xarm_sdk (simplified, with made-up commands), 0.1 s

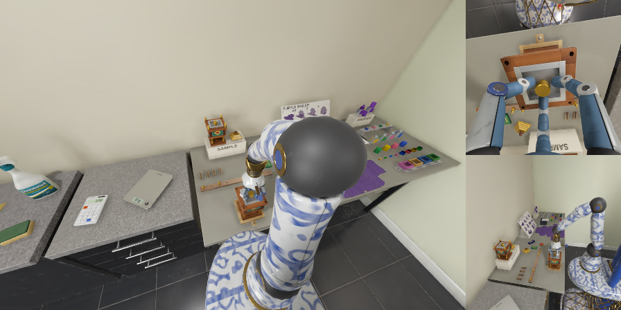R 354 -49 153, 0 1 -100, 60 80 0, 32, tips 0 -24 147, 21 12 146, -21 12 146. Base. Camera 19 129 760, 68 -19 -70, -27 -96 0
arm.set_servo_cartesian([353.6, -49.0, 153.3, 179.8, -0.3, 143.4])
arm.set_gripper_position(194)
arm.move_thumb(0.0, -24.1, 146.6)
arm.move_index(20.8, 11.8, 146.4)
arm.move_middle(-21.2, 12.3, 146.5)
base.move(0.0, 0.0, 0.0)

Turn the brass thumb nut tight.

arm.set_servo_cartesian([353.5, -48.9, 153.2, 179.8, -0.3, 172.4])
arm.set_gripper_position(193)
arm.move_index(21.0, 11.8, 146.3)
arm.move_middle(-21.3, 12.5, 146.4)
